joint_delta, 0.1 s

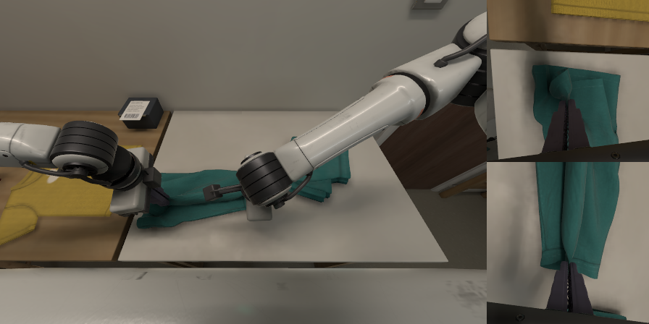R joints 100 12 -113 127 -115 78 28, 358 -28 844, 37 0 -93, 93 4 37, 3. L joints 107 58 -121 139 -104 72 1, 329 218 850, 12 0 -99, 98 17 12, 3. Torso joints 331. Base. Head 0 54. Camera 143 0 1290, 58 0 -81, 0 -100 0

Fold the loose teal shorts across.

R511520518480547486448497 L522488524473555518467497 B500500500 E500500
